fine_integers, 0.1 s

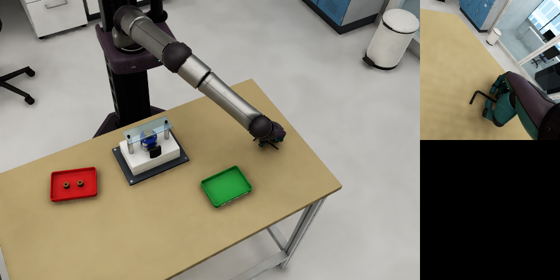R 622 329 0, 0 -1 -100, -39 92 -1, 7, tips 18 31 106, 18 63 108, 6 43 74, -10 40 66, -21 39 60. Base. Camera 1347 -325 1255, -52 29 -80, 43 90 5
62208,32932,-37,6216,-30759,103,680,1782,3134,10645,1767,6311,10798,597,4317,7397,-987,4018,6609,-2136,3895,5968,0,0,0

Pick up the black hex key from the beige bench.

62227,32992,-146,6221,-30768,105,694,1784,3126,10646,1807,6339,10828,590,4323,7412,-988,4017,6616,-2110,3899,5977,-5,10,0
